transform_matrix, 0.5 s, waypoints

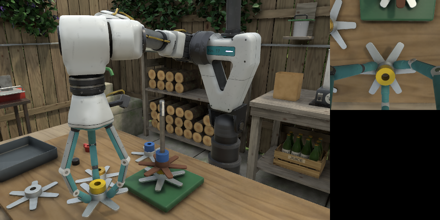R 669 113 76, 0 0 -100, 42 91 0, 33, tips 0 -22 198, 21 12 200, -20 12 199. Base. Camera 873 512 376, -67 -68 -29, -71 70 -1
matrix: -0.905 0.425 0.000 0.669 0.425 0.905 -0.004 0.113 -0.001 -0.004 -1.000 0.076; gripper: 0.033; thumb: 0.000 -0.022 0.198; index: 0.021 0.012 0.200; middle: -0.020 0.012 0.199
base: 0.000 0.000 0.000

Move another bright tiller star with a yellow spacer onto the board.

matrix: -0.905 0.425 0.003 0.671 0.425 0.905 -0.003 0.114 -0.004 -0.001 -1.000 0.028; gripper: 0.019; thumb: 0.000 -0.001 0.192; index: -0.006 -0.003 0.189; middle: 0.007 -0.004 0.188
